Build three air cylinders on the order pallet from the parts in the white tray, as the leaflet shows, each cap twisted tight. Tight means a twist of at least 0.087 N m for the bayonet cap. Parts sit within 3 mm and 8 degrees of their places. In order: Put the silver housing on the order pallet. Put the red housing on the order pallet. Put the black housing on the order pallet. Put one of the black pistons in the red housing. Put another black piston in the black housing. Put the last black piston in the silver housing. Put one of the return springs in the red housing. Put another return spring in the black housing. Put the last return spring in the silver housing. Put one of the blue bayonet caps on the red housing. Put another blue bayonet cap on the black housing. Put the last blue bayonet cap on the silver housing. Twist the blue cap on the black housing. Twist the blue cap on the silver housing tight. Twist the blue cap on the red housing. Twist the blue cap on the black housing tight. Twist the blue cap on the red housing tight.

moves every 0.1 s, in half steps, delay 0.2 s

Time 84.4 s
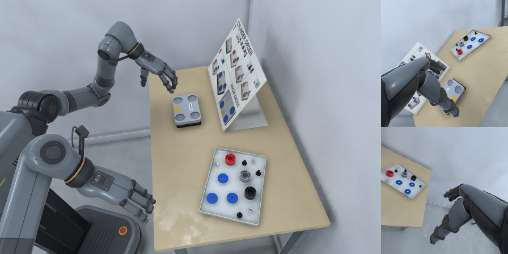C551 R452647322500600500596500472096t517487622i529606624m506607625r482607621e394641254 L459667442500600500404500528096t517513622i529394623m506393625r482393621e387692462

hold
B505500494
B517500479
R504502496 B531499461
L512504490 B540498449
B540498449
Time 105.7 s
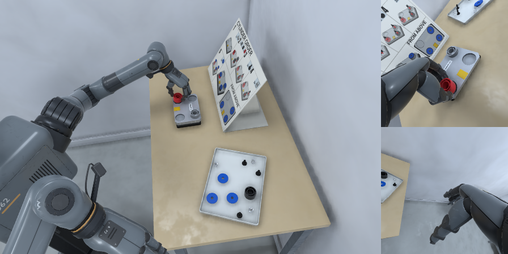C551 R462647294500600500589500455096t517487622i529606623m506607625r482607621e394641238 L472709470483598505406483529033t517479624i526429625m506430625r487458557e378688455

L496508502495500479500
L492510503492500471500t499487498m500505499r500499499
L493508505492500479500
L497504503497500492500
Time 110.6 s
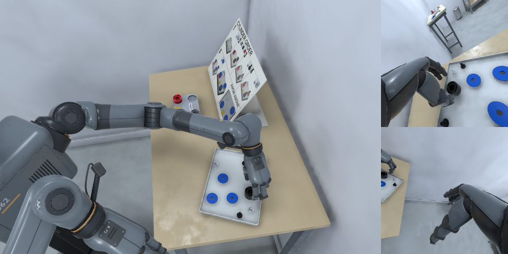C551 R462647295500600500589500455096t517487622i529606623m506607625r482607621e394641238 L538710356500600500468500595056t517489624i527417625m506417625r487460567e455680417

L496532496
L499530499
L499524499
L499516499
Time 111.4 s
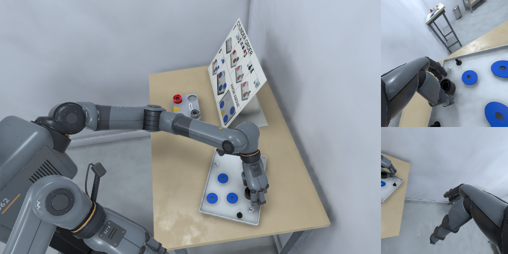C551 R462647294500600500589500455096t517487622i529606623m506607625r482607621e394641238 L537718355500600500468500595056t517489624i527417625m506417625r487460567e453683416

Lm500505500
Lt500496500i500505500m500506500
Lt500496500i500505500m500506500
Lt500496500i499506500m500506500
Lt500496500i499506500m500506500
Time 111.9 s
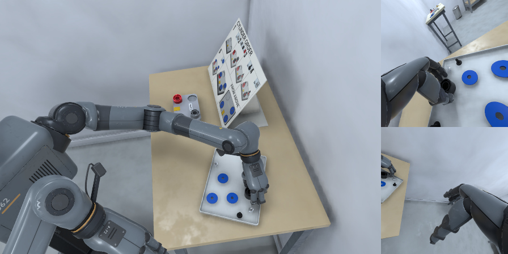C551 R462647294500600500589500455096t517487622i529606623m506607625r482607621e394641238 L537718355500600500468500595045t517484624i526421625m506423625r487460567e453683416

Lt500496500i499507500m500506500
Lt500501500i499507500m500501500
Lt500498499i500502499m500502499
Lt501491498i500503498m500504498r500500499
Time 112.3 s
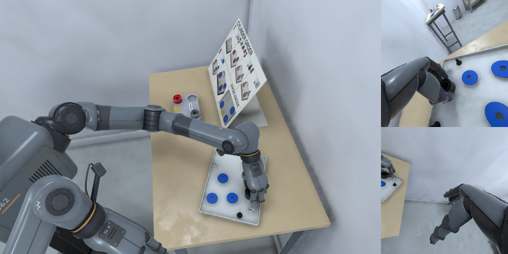C551 R462647294500600500589500455096t517487622i529606623m506607625r482607621e394641238 L537718355500600500468500595035t517481624i526428625m506429625r487460567e453683416

Lt501485498i500504499m500506498r500500497
Lt501489499m500504499
Lr500500497
Lm500505498r500500497
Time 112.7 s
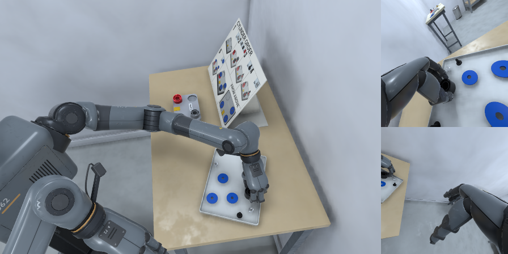C551 R462647294500600500589500455096t517487622i529606623m506607625r482607621e394641238 L537718355500600500468500595034t517480623i526430624m506430625r487460565e453683416

Lr500500497
Lr500500497
L500496500t501489498i500506499r500500497
L499476501
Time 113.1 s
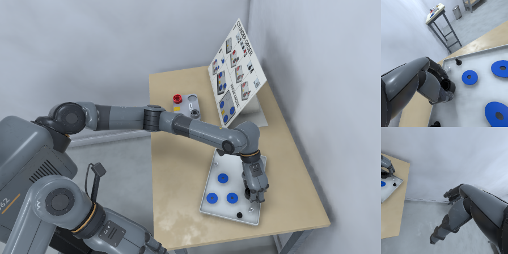C551 R462647294500600500589500455096t517487622i529606623m506607625r482607621e394641238 L537718355500600500468500595034t517480624i526430625m506430624r487460561e453683416

L497450503r500499498
L491434513t501488498m500506499r500499498
L480432528500496500500
L467452551500492500500i500506498m500506498r500499499
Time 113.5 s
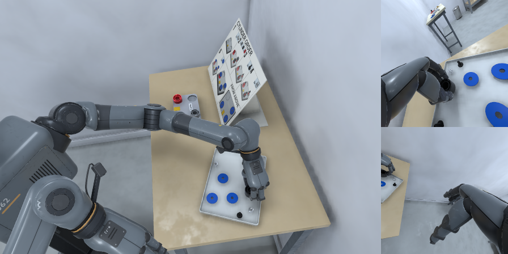C551 R463647294500600500589500455096t517487622i529606623m506607625r482607621e394641238 L537711356500600500468500595033t517480624i526430625m506430624r487459558e454681418

L455472570500488500500t501487497i500507498m500507498
L445490580499486501500r500499499
L443498586499486501500m500506498
L443500586501486501500
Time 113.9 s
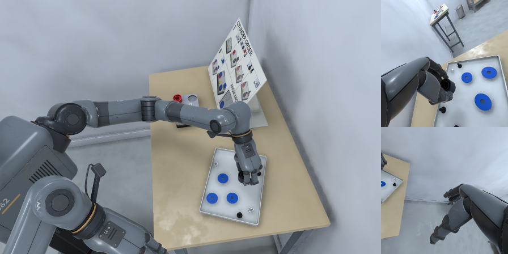C551 R462647294500600500589500455096t517487622i529606623m506607625r482607621e394641238 L530702366501600500463500593033t517480624i526430625m506430625r487458557e449681428

L443502586501486501500
L443502586500486503500
L443502586500486503500
L443502586500486503500
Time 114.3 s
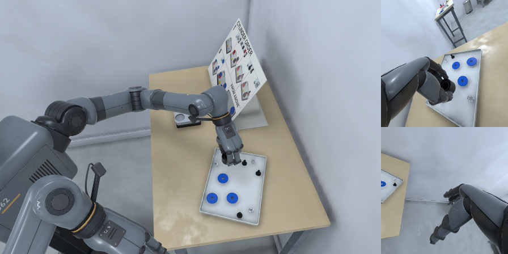C551 R462647294500600500590500455096t517487622i529606623m506607625r482607621e394641238 L518701384501600500453501588033t517480623i526430625m506430625r486457556e433683443

L442502587500486503500
L443502589501486501500
L444502587501486501500
L443502589500486503500
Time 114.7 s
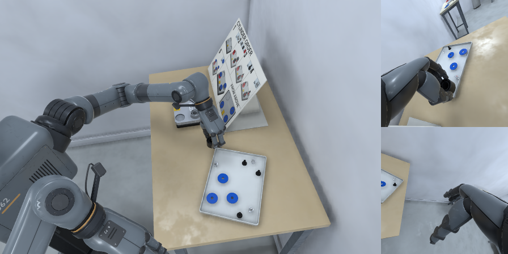C551 R462647294500600500589500455096t517487622i529606623m506607625r482607621e394641238 L505701403500600499444501583033t517480623i526430625m506430625r486457556e415685452

L443502589499484501500
L442502587500484500500
L443504586501486501500
L447508582500486503500
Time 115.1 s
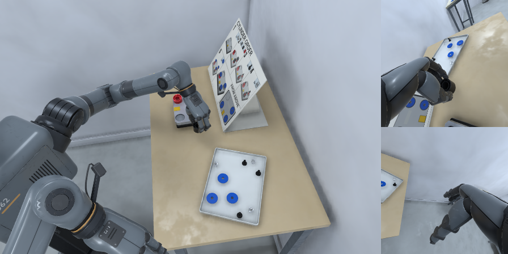C551 R462647294500600500589500455096t517487622i529606623m506607625r482607621e394641238 L491702424501600499433501575033t517480623i526430625m506430625r486457556e394690455

L455510573500488503500
L466516555501492501500
L478520536501494501500
L489514517
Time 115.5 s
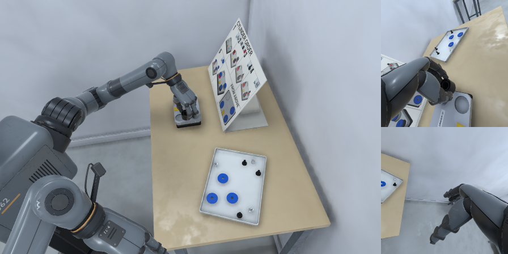C551 R462647294500600500589500455096t517487622i529606623m506607625r482607621e394641238 L480703439500600499427501569033t517480623i526430625m506430625r486457556e384691454

hold
L500500500
hold
L497502500501500501500
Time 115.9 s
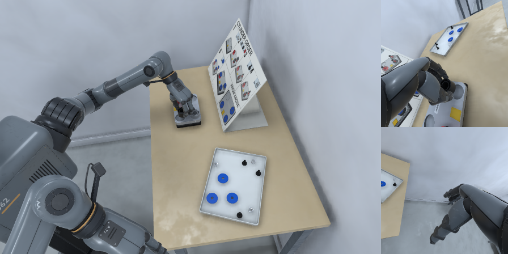C551 R462647294500600500589500455096t517487622i529606623m506607625r482607621e394641238 L477705444500600500426500567033t517480623i526430625m506430625r486457556e381692453

L489508498510500512500
L481514497519500520500
L489516498516500518500
L497514497509500511500
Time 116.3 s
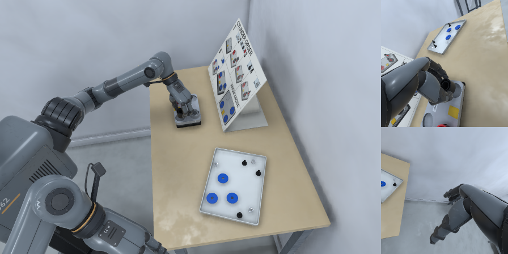C551 R462647295500600500589500455096t517487622i529606623m506607625r482607621e394641238 L476707444494600505426492567033t517480623i526430625m506430625r486457556e381690454

L499512499
L500510500
L501510499498500496500
L500510500495500493500t500487498i500506499
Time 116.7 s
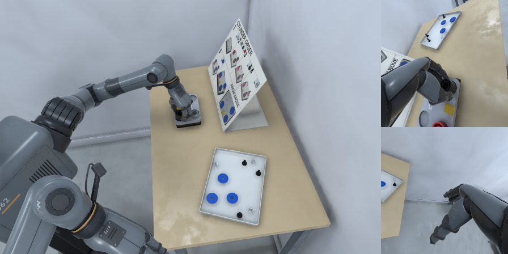C551 R462647294500600500589500455096t517487622i529606623m506607625r482607621e394641238 L474710444487598511427483566033t517480623i526430625m506430625r486457556e382687456

L494508503487500485500
L492506506479500478500
L495504506485500484500
hold
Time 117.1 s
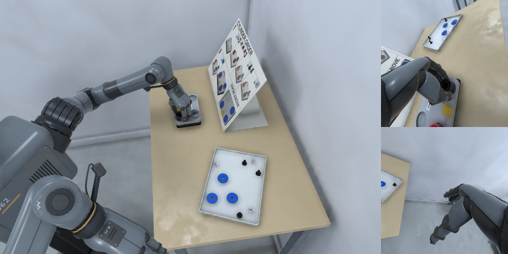C551 R463647294500600500589500455096t517487622i529606623m506607625r482607621e394641238 L474712444495600504426493567033t516480623i526430625m506430625r486457556e379690453

L500500500
hold
Lt501490498i500505499m500505498
Lt500497500i500502500m500502500
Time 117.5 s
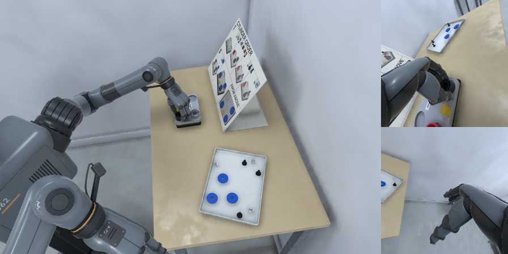C551 R462647294500600500589500455096t517487622i529606623m506607625r482607621e394641238 L474712444500600500426500567033t516480623i526430625m506430625r486457556e376693451

Lt500501500i500499500m500499500
Lt500501500i500499500m500499500
Lt500501500i500498500m500498500
Lt500502500i500497500m500498500
Lt500505500i501493500m500493500r500501502
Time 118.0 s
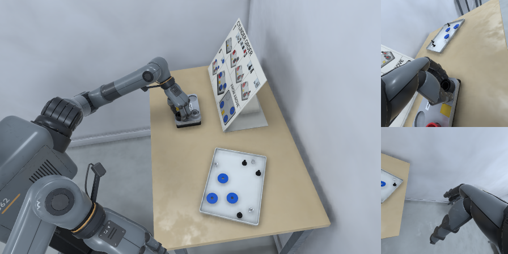C551 R462647294500600500589500455096t517487622i529606623m506607625r482607621e394641238 L474712444500600500426500567037t516482624i526429625m506429625r486457556e376693451

Lt501504500r500501505
Lt501502500r500503506
Lr500502506
L501496499r500501505
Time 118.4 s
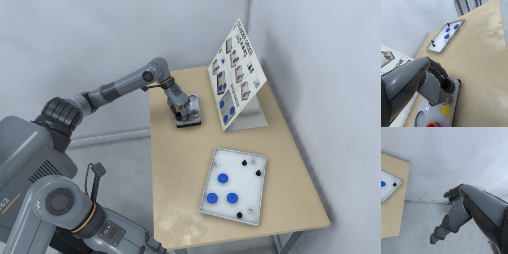C551 R462647294500600500589500455096t517487622i529606623m506607625r482607621e394641238 L474712445500600500426500567047t516486624i526422625m506422625r487459559e376693451

L504476496r500499504
L512456487t500496500i500503500m500503500
L537462466500504500500t500491500i499509500m500509500
L561478445500506500500t500488500i499512500m500512500r500500501
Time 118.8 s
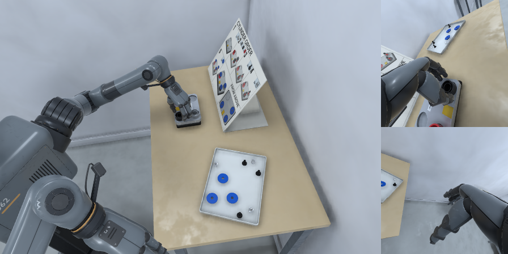C551 R462647295500600500589500455096t517487622i529606623m506607625r482607621e394641238 L475707443500600500426500567047t517485624i526422625m506422625r487460566e378692452

L575490433500506500500t500497499i500502499m500502499
L579496429500506500500t501492499i500504499m500504499r500500498
L580498427499506499500t500498500i500503500m500503500r500501500
L579498426500506497500
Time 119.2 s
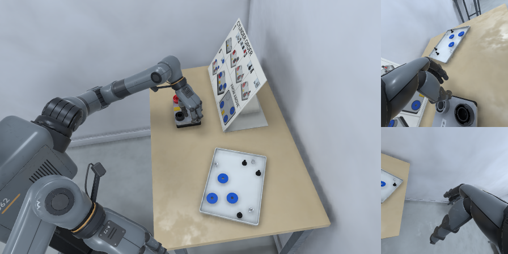C551 R462647294500600500589500455096t517487622i529606623m506607625r482607621e394641238 L488704432499600500428499570030t517476623i526430624m506430624r487460567e390690454

L579500426500506497500t500499500i500501500m500501500r500500501
L580500427500506497500t500493499i500503499m500504499r500499498
L580500427499506499500t500499500i500501500m500501500r500499500
L580500427499506499500t500497499i500503499m500502499r500500499
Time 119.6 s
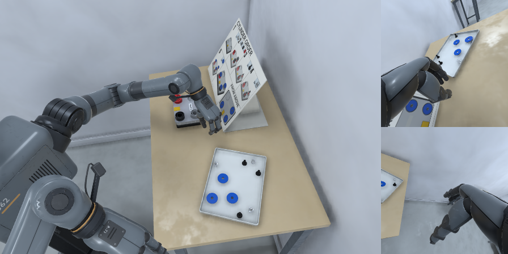C551 R462647294501600500589500455096t517487622i529606623m506607625r482607621e394641238 L508704414499600500432500574021t517472623i525434624m506434624r487460566e413686453

L580500427500506497500t500503501i500499501m500498501r500500501
L578502427500506497500
L573510432500506497500r500500501
L565518441
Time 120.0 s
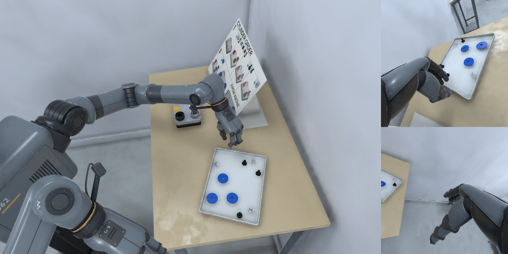C551 R462647294500600500589500455096t517487622i529606623m506607625r482607621e394641238 L524704400499600500436499576020t517471623i525435625m506435625r487460566e428682447

L545526457500502497500
L526530472499502499500
L511522488499502499500
hold
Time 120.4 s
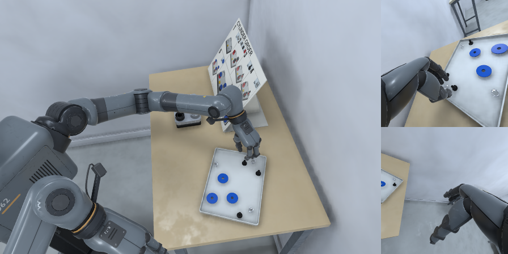C551 R463647294500600500589500455096t517487622i529606623m506607625r482607621e394641238 L536709389499600500438499578022t517473624i525434625m506434625r487460567e441681437

hold
hold
L496518496
L493536496
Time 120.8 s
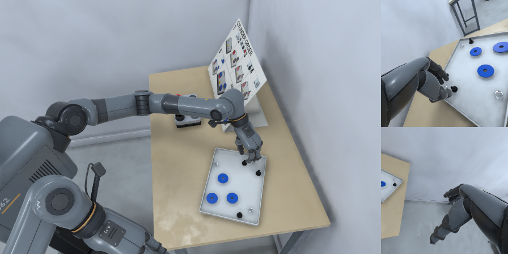C551 R462647294500600500589500455096t517487622i529606623m506607625r482607621e394641238 L537711388500600500438500579022t517473624i525434625m506434625r487460567e442682435

L494536497
L499524499
L500514500
hold
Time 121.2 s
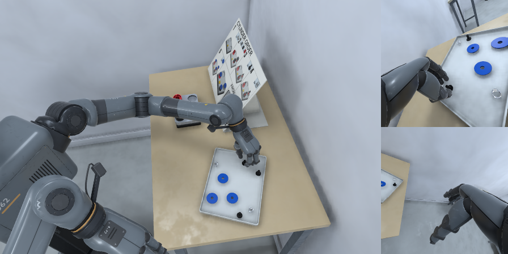C551 R462647294500600500589500455096t517487622i529606623m506607625r482607621e394641238 L536717387500600500438500579022t517473624i525434625m506434625r487460567e440684435

hold
Lt500496500i500505500m500504500
Lt500493500i499507500m500506500
Li499507499m500506499
Lt500494499i499507499m500506499
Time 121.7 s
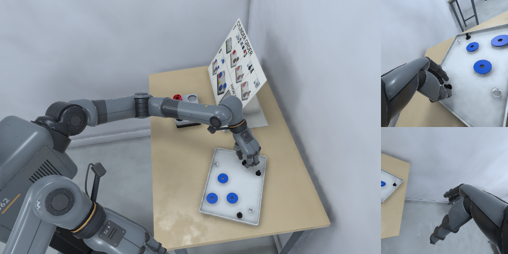C551 R462647294500600500589500455096t517487622i529606623m506607625r482607621e394641238 L536718388500600500438500579018t517471624i525436625m506436625r487460567e440685435

Lt500495500i499506500m500506500
Lt500495500m500505500
Lt500496500i500505500m500505500
Lt500498500i500503500m500502500
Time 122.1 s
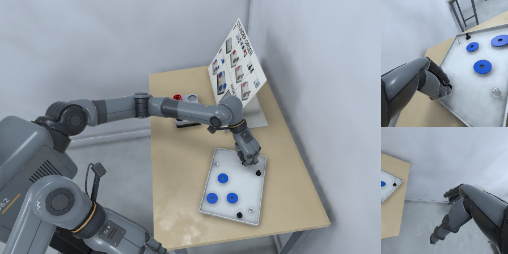C551 R462647294500600500589500455096t517487622i529606623m506607625r482607621e394641238 L536718388500600500438500579003t517464624i524445625m506444625r487460567e440685435

Lt500496499i500503499m500502499r500500499
Lt501494498i500503498m500502498r500500497
Lt501492497i500504498m500504498
L500502500t501493498r500500497
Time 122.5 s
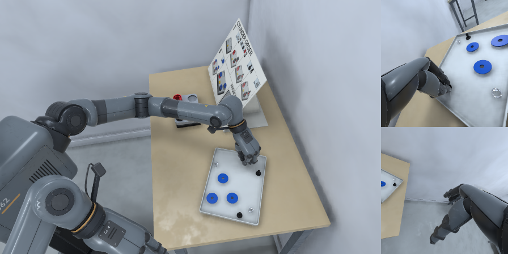C551 R462647294500600500589500455096t517487622i529606623m506607625r482607621e394641238 L536718387500600500438500579000t517463624i524447625m506446625r487460566e440685435

Lr500500497
L499502499r500500497
hold
L500502500t500494498r500499498
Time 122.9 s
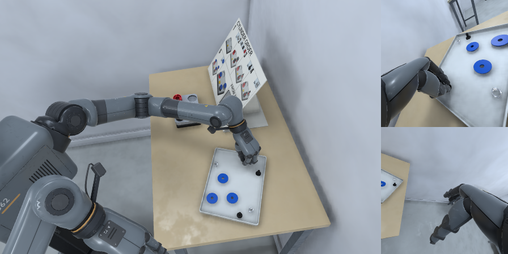C551 R462647294500600500589500455096t517487622i529606623m506607625r482607621e394641238 L536718388500600500438500579000t517462624i524447625m506446625r487459562e440685435

hold
L500498500
L500474500
L499448501
L489432515
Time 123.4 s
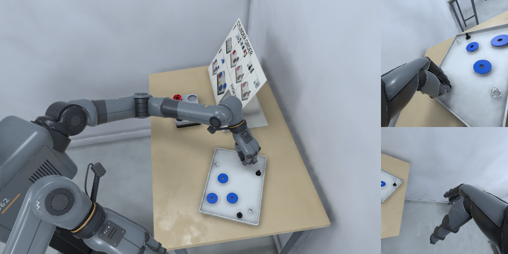C551 R462647294500600500589500455096t517487622i529606623m506607625r482607621e394641238 L536718388500600500438500579000t517462624i524448625m506446625r487459559e440685435

L477430528
L461448551
L448472572
L440490583
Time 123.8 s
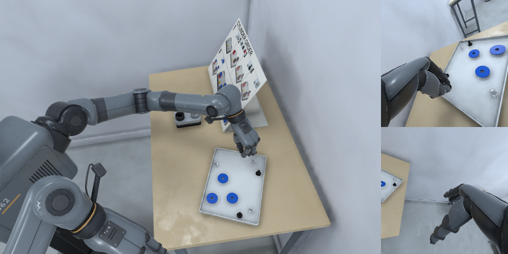C551 R462647294500600500589500455096t517487622i529606623m506607625r482607621e394641238 L532703392500600500438500579000t517462624i524448625m506446625r487459559e437680441

L437498586
L436500585
L436502585
L436502588
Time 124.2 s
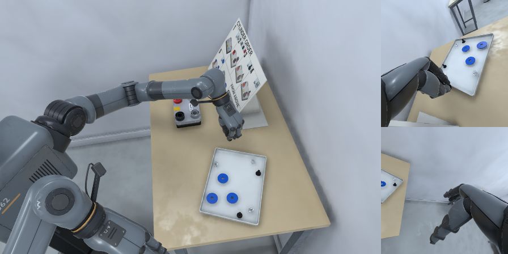C551 R462647295500600500590500455096t517487622i529606623m506607625r482607621e394641238 L519701410501600500438501578000t517462624i524448625m506446625r487459559e422682451

L436502588
L434502586
L436502588
L436502588
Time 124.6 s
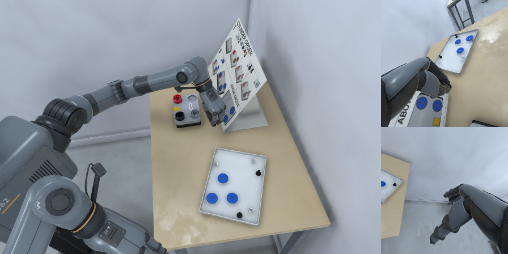C551 R462647294500600500589500455096t517487622i529606623m506607625r482607621e394641238 L507701426501600500438501578000t517462624i524448625m506446625r487459559e411684455

L436502588
L434502589
L434502589
L437502586
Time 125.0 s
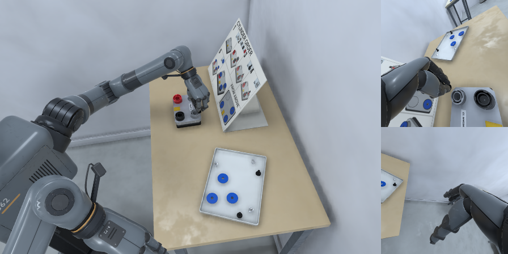C551 R462647294500600500589500455096t517487622i529606623m506607625r482607621e394641238 L493701445501600500438501578000t517462624i524448625m506446625r487459559e399686456

L440502580
L450502566
L467502545
L484502523
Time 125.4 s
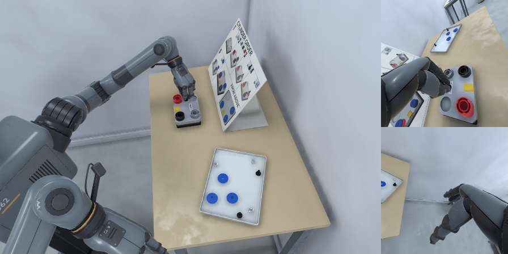C551 R462647294500600500589500455096t517487622i529606623m506607625r482607621e394641238 L479701463501600500438500579000t517462624i524448625m506446625r487459559e389686457

hold
L500500500
hold
L499500501500498500500
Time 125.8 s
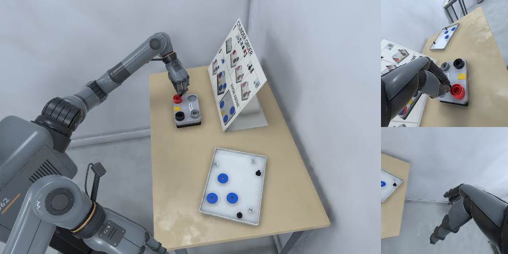C551 R462647294500600500589500455096t517487622i529606623m506607625r482607621e394641238 L474701469500600500438500578000t517462624i524448625m506446625r487459559e387686457

L499500504499490501500
L498500509494478503500
L496500513493470505500
L496500516493466505500
